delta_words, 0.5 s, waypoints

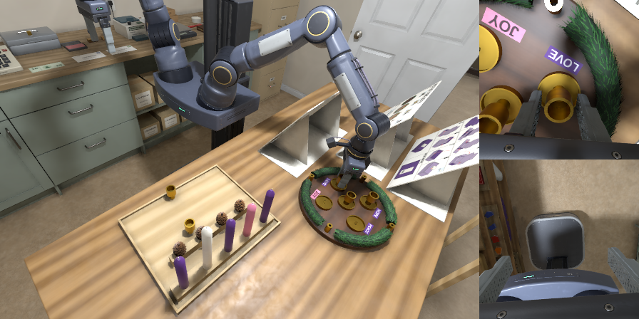R -416 307 818, 0 100 0, -72 0 70, 110. L 400 590 542, 0 100 0, 28 0 96, 39. Base. Camera 643, 6 69 72, 100 -9 0

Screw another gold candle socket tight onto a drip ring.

R right 0 tipaway 0 L left 25 up 60 near 5 ccw 14 B500500499
